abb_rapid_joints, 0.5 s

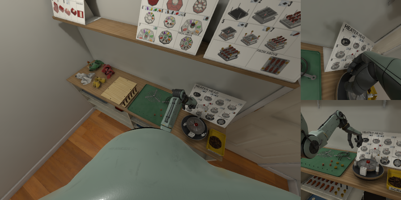R joints 30 16 97 -33 -89 40, 505 -370 1044, -12 -7 -99, 19 -98 4, 32, tips 19 30 149, 31 82 150, 8 82 150, -14 49 80. Torso joints 839. Base. Camera 101 -7 1807, 56 -5 -83, -10 -100 0
MoveAbsJ [30.1,15.5,97.2,-33.2,-89.2,39.9], vmax, fine, tool0;
g_MoveTo 32.2;
Set_thumb [18.8,30.4,148.6];
Set_index [31.0,81.7,150.3];
Set_middle [8.0,81.6,149.7];
Set_ring [-13.5,48.6,79.7];
Set_torso [839.1];
Set_base [0.0,0.0,0.0];

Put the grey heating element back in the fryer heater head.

MoveAbsJ [30.1,14.4,91.0,-9.6,-66.4,3.7], vmax, fine, tool0;
Set_thumb [18.8,29.7,148.6];
Set_index [31.0,81.8,150.3];
Set_middle [8.0,81.2,149.7];
Set_ring [-13.5,48.6,79.8];
Set_base [-0.1,0.0,0.0];
